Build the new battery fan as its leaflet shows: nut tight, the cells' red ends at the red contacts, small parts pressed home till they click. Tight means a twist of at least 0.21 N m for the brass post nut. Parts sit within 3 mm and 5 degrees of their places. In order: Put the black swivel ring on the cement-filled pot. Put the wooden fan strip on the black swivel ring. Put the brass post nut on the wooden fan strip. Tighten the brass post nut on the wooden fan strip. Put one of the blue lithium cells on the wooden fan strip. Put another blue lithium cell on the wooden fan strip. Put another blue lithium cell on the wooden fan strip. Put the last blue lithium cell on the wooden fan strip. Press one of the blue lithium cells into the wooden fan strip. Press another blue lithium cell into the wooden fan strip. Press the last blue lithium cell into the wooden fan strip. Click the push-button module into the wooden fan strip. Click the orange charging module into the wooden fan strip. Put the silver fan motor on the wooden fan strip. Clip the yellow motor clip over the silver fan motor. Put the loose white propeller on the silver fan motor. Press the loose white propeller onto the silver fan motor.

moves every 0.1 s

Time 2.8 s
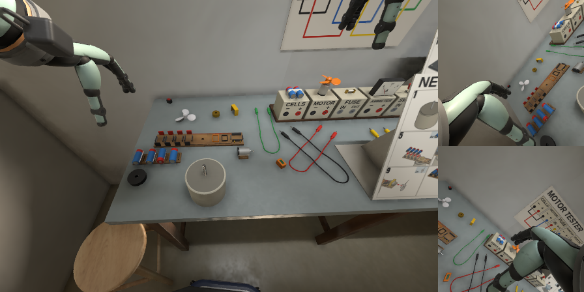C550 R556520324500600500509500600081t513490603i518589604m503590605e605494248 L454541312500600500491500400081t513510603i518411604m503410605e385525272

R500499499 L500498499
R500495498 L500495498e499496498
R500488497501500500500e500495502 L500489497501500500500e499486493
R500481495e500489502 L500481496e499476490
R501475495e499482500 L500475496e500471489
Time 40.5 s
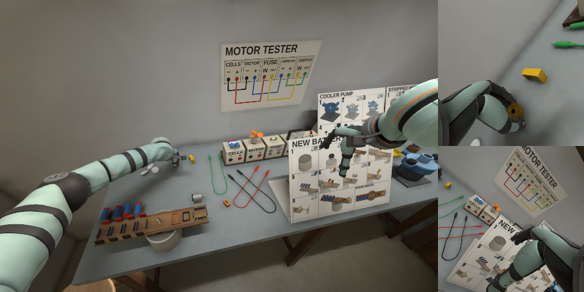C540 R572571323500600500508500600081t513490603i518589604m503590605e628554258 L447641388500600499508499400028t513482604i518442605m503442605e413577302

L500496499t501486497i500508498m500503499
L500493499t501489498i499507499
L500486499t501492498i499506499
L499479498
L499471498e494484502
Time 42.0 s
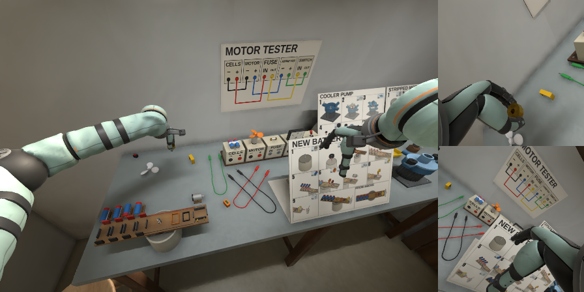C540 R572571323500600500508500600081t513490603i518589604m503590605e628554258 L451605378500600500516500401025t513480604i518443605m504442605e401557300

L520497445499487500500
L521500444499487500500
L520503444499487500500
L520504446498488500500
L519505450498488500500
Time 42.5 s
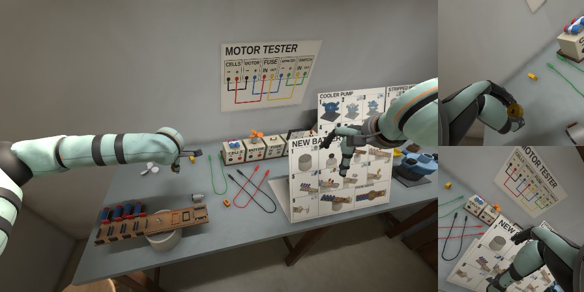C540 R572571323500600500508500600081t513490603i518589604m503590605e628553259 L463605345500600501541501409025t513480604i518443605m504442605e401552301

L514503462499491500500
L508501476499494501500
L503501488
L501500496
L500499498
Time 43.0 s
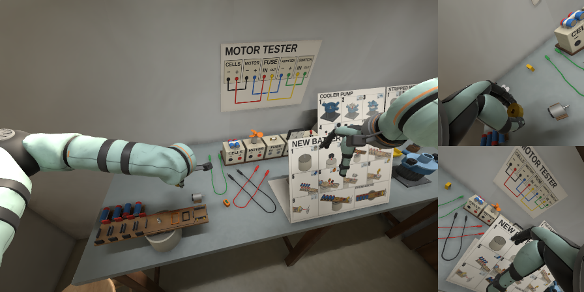C540 R572571323500600500508500600081t513490603i518589604m503590605e628553259 L467606334500600500550501413025t513480604i518443605m504442605e406549303

hold
B500499501
B497495510
B491487526
B485478542
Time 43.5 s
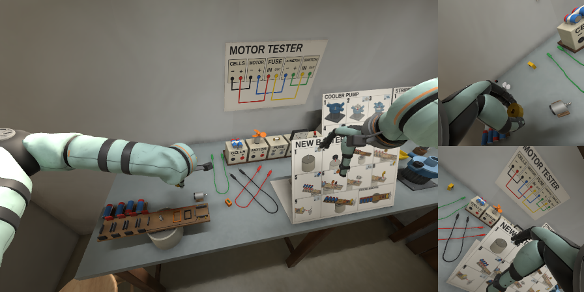C540 R573571322500600499508501600081t513490603i518589604m503590605e629553257 L468607333500600500550500413025t513480604i518443605m504442605e407549302

B482471554
B480468559
L502498499500500500500 B480469559
B483473552
B487479539
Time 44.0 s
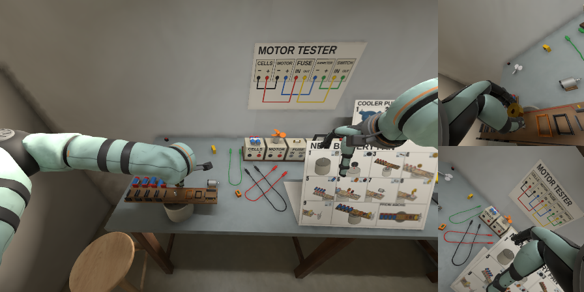C540 R572571323500600500508500600081t513490603i518589604m503590605e627554260 L467606334500600500550500413025t513480604i518443605m504442605e405549305

B493489522
hold
hold
hold
hold
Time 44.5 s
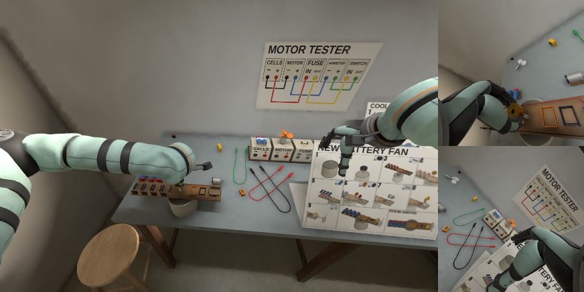C540 R572571323500600500508500600081t513490603i518589604m503590605e628553258 L467607334500600500550500413025t513480604i518443605m504442605e406549303

hold
hold
hold
hold
hold
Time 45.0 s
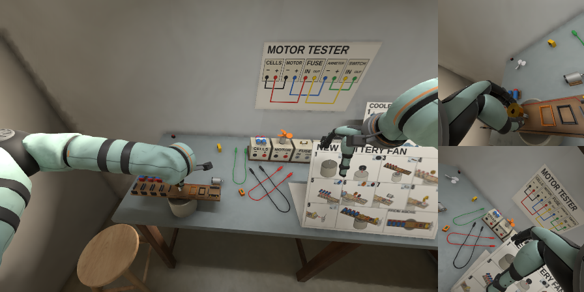C540 R572571323500600500508500600081t513490603i518589604m503590605e627553259 L467606334500600500550500413025t513480604i518443605m504442605e406549304

hold
hold
hold
hold
hold
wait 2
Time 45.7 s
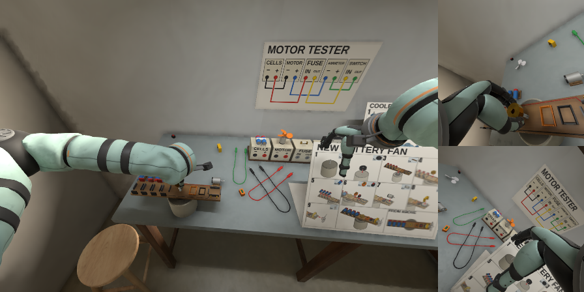C540 R572571323500600500508500600081t513490603i518589604m503590605e628553258 L467606334500600500550500413025t513480604i518443605m504442605e406549303

hold
L499499498
hold
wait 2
L499500500
L498502500
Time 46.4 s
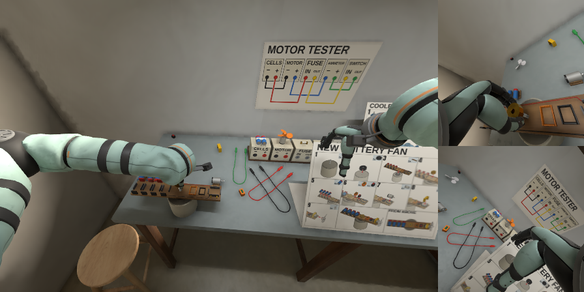C540 R572571323500600500508500600081t513490603i518589604m503590605e628553259 L467607334500600500550500413025t513480604i518443605m504442605e406549303

L498504500
L498504500
L499503499501501500500
L499501499
hold
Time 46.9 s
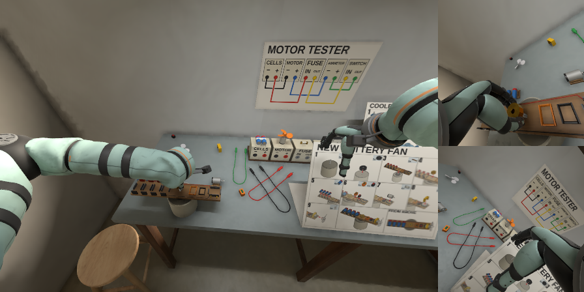C540 R572571323500600500508500600081t513490603i518589604m503590605e628553259 L466609334500600501549501413025t513480604i518443605m504442605e405551303

hold
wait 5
L500499499499500500500
L500500499499499501500
L500503500
L500505499
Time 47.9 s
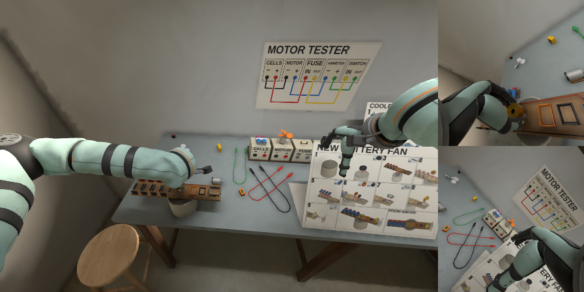C540 R572571323500600500508500600081t513490603i518589604m503590605e628553259 L466611334499600500550500414025t513480604i518443605m504442605e406551304

L499506499
L499506499
L500505499
L500503498500504500500
L500501498500520500500
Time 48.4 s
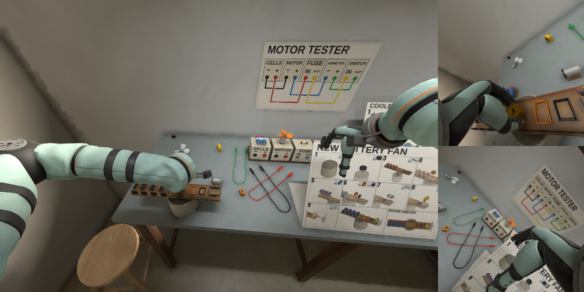C540 R572571323500600500508500600081t513490603i518589604m503590605e628553258 L466614334499600500548500412025t513480604i518443605m504442605e406554303

L500500498500537499500
L499499498500547499500
L500499497500551500500
L500499497500553500500
L500500497499554499500i500509498m499506498
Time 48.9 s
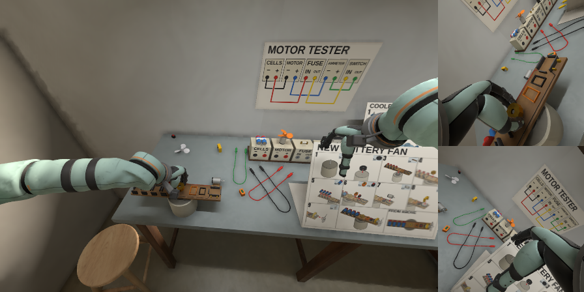C540 R572571323500600500508500600081t513490603i518589604m503590605e628553259 L467614334497600500455499411025t513480604i517443605m504442605e389558290

L499500497499553499500
L499499498500552499500
L499499499500550499500
L499499499499550498500
L499499499499552498500
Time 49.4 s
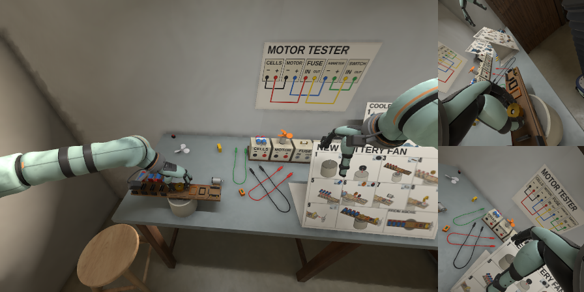C540 R572571323500600500508500600081t513490603i518589604m503590605e628553259 L466615333498600501402499478025t514480604i518443605m502443605e386556288

L499499499499553499500
L500499499500551499500
L500499499500547500500
L500499499500530500500
L500498499499512500500
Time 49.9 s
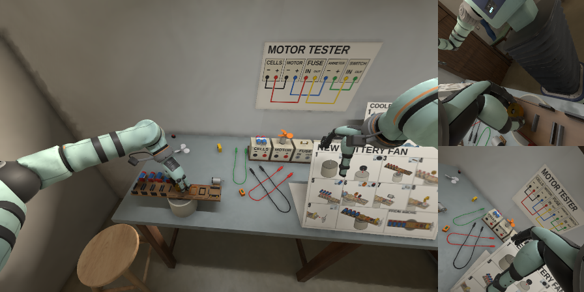C540 R572571323500600500508500600081t513490603i518589604m503590605e628553258 L466615333501600501420500560025t515480604i518443605m502443605e397563297

Lt498488498m501504499
hold
hold
Lt499486497i500508498
hold
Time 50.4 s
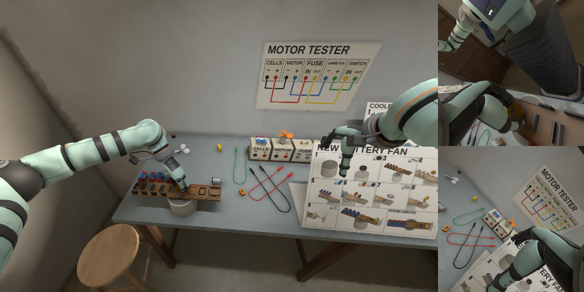C540 R572571323500600500508500600081t513490603i518589604m503590605e628553259 L466614333501600500420500561025t513481605i518443605m503443605e398563298

hold
L501500499t499492498i500505499m500503499
Lt500499500i500501500m500501500
L500500499t500501500i500499500m500499500
L500500499t500501500i500498500m500498500
L500498499t500502500i500497500m500497500
L500494499t500502500i500497500m500497500
L500488499t500505500i500493500m500493500
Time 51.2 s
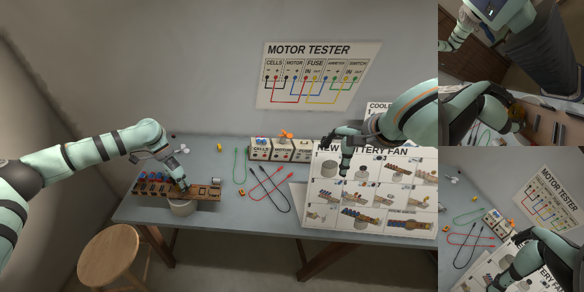C540 R572571323500600500508500600081t513490603i518589604m503590605e628553258 L466613333501600500420500561032t513485605i518440605m503440605e398562298

L500485498t499504500
L500489498t499502500i499496500
hold
Lt500499500
hold
L499499499500496500500t500496500i500503500m501503500
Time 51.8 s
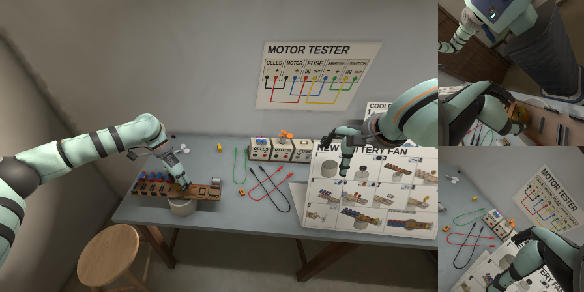C540 R572571323500600500508500600081t513490603i518589604m503590605e628553259 L466610333501600500420500561040t513487605i517435605m503434605e398560298

L499497500500478501500t500490500i500509500m501509500e487494491
L499495500499459501500t500496500i500502500m500502500
L499495499500451500500t501485497i500510498m500505499
L499497499500449500500t500497500i500504500m500503500
L500498499500449499500t500496500i500505500m500505500
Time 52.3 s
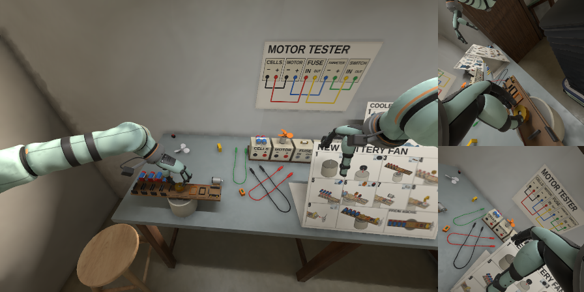C540 R572571323500600500508500600081t513490603i518589604m503590605e628553258 L466609333499600499400498493020t513475604i517444605m504441605e387554289

L501498499501449499500m500504501
L501498498501450500500t500491498i500506499m500503499
L502498498501451500500t499500500i500501500m500502500
L501498500501450499500t500501500
L501497501501449499500
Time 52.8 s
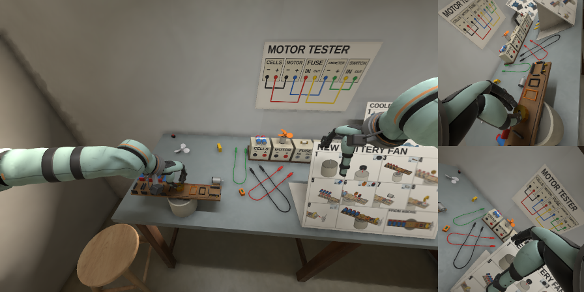C540 R572571323500600500508500600081t513490603i518589604m503590605e628553259 L466609333499600498440498420013t513472604i517448605m504445605e386550287

L501498500501449500500i500498500
L501498500501449501500
L501498500501449501500e540492531
L501497500501451502500
L500497500502468502500
